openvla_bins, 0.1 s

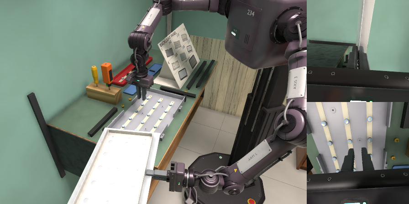R -57 -25 1103, 1 80 59, -90 -25 36, 15. L -13 257 807, -99 -8 13, -1 -81 -59, 1. Base. Camera 755, -1 -81 -59

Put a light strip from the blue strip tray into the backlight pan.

119 125 127 128 128 128 36 130 118 141 128 131 131 0 128 128 128
